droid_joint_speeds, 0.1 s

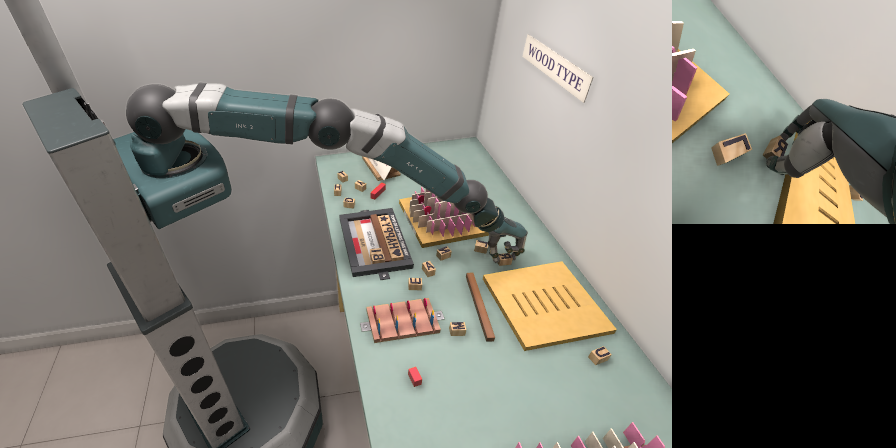R joints 40 89 39 12 -11, 649 -484 22, -3 -12 -99, 85 -52 4, 16, tips 15 25 124, 15 68 126, 7 43 71. Torso joints 817. Base. Camera -128 -844 824, 44 61 -66, 79 -62 -5

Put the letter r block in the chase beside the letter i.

[0.00, 0.00, 0.01, 0.00, 0.00, 1.00, 0.005, 0.039, -0.011, 0.008, -0.035, -0.016, 0.000, 0.000, 0.000, 0.000, 0.000, 0.000, 0.00]
